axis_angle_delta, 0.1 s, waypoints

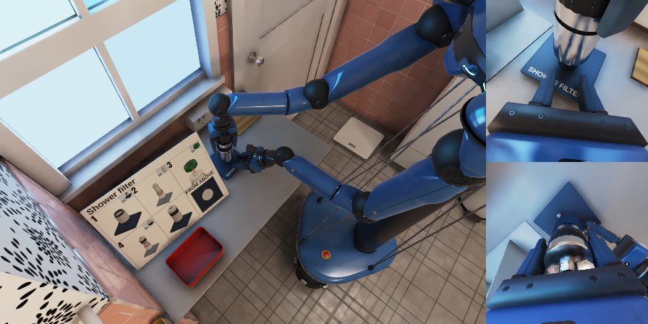R 650 14 126, 0 0 -100, -87 -49 0, 69. L 594 20 32, 79 -9 -60, -12 -99 0, 40. Base. Camera 436 603 1034, 12 -50 -86, -97 -23 0

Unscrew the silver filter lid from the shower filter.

right position: 0.0 0.0 -0.1; rotation: 0.00 0.00 -1.00 36.1
left position: -0.1 0.1 -0.6; rotation: 0.34 0.91 0.25 1.1
base: 0.0 0.0 0.0
